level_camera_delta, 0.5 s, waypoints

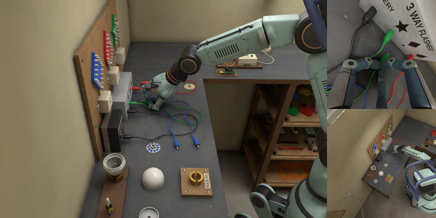R -53 590 825, -56 80 21, -7 -30 95, 1, tips 0 -11 133, 6 2 131, -7 5 133. Base. Camera 1452, 0 60 80, 100 0 0

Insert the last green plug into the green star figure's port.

R499456508500500500499t500509494i489495492m512492490 B500500500
